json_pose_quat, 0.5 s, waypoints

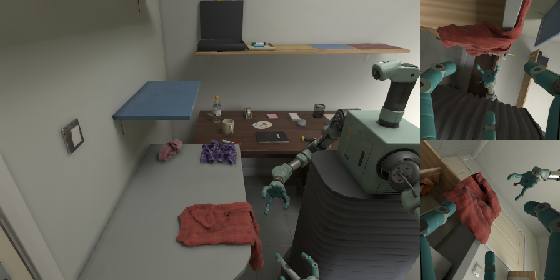R 365 -69 712, 34 93 -9, -29 20 93, 110, tips 0 -63 147, 55 32 147, -54 31 147. L 371 273 766, 35 -92 -19, 66 10 74, 110, tips 0 63 147, 55 -31 147, -54 -31 147. Base. Camera 600 808 1543, 6 -88 -48, -100 -5 -2
{"right": {"position": [0.365, -0.069, 0.712], "rotation": [0.233, 0.000, 0.739, 0.632], "gripper": 0.110, "thumb": [0.000, -0.063, 0.147], "index": [0.055, 0.032, 0.147], "middle": [-0.054, 0.031, 0.147]}, "left": {"position": [0.371, 0.273, 0.766], "rotation": [0.628, 0.661, 0.396, -0.110], "gripper": 0.110, "thumb": [0.000, 0.063, 0.147], "index": [0.055, -0.031, 0.147], "middle": [-0.054, -0.031, 0.147]}, "base": [0.000, 0.000, 0.000]}

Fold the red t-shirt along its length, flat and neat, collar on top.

{"right": {"position": [0.386, -0.065, 0.680], "rotation": [0.237, -0.003, 0.737, 0.633], "gripper": 0.111, "thumb": [0.000, -0.064, 0.147], "middle": [-0.055, 0.031, 0.147]}, "left": {"position": [0.409, 0.266, 0.680], "rotation": [0.665, 0.642, 0.364, -0.116], "index": [0.055, -0.032, 0.147], "middle": [-0.055, -0.031, 0.147]}}
